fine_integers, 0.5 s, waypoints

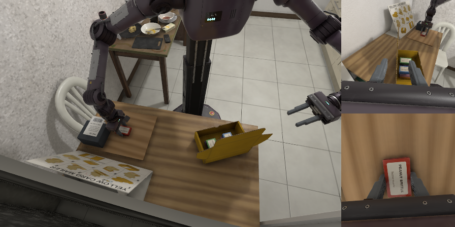R 276 -521 25, 4 11 -99, 91 -41 -1, 49. L 525 193 301, 5 -93 -37, -100 -5 -1, 44. Base. Camera 804 -309 906, -55 6 -83, 18 98 -5
27551,-52131,2534,-25813,-16602,-1483,4888,52549,19332,30090,15223,-14594,10390,4364,0,0,0

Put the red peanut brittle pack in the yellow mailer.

27798,-51417,10035,-26478,-16632,-2511,3782,52565,19282,30100,15221,-14591,10392,4364,6,4,-4
